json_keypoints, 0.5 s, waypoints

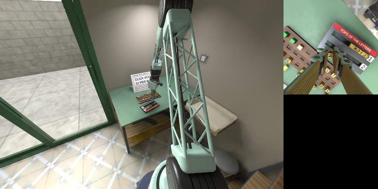R 712 -308 84, 0 0 -100, -56 83 0, 13. Base. Camera 55 171 804, 68 -35 -64, -46 -89 0
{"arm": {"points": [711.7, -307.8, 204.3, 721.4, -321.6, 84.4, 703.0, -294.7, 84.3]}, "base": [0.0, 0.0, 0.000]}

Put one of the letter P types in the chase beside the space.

{"arm": {"points": [677.0, -293.9, 200.3, 686.2, -295.6, 80.3, 666.6, -291.7, 80.4]}, "base": [-0.1, 0.0, 0.000]}
